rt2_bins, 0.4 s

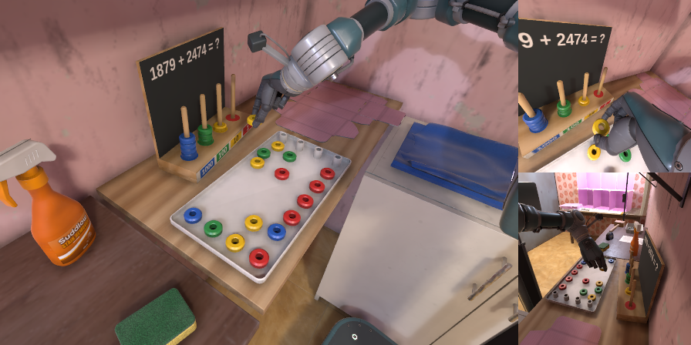R 548 -13 129, 26 27 -93, 73 -69 0, 17, tips 15 24 124, 15 68 125, 6 44 63, -10 41 57, -22 42 51. Camera 170 425 457, 48 -59 -65, -74 -67 6

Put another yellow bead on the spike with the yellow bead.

0 186 113 158 128 128 97 251 128 129 128 128 128 128 128 128 128 128 128 128 128 128 128
